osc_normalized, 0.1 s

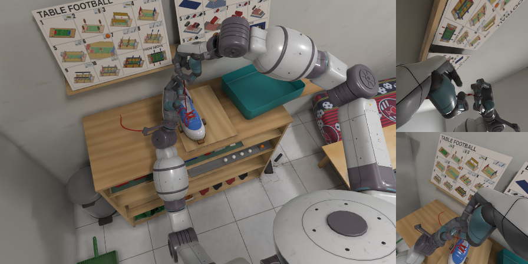R 780 88 1203, -2 31 -95, 95 32 8, 0, tips 24 50 134, 28 66 135, 9 56 78. L 796 88 1156, -22 -46 86, -96 25 -12, 7, tips 24 -39 133, 26 -77 135, 8 -55 93. Base. Camera 176 271 1826, 51 -20 -84, -37 -93 0

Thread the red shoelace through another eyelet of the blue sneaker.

[0.012, 0.002, 0.002, 0.053, 0.058, -0.123, 1.00, 0.000, 0.000, 0.000, 0.000, 0.000, 0.000, 0.000, 0.000, 0.000, 0.000, 0.000, 0.000, 0.000, 0.000, 0.000, 0.89, 0.000, 0.000, 0.000, 0.000, 0.000, 0.000, 0.000, 0.000, 0.000, 0.000, 0.000, 0.000]
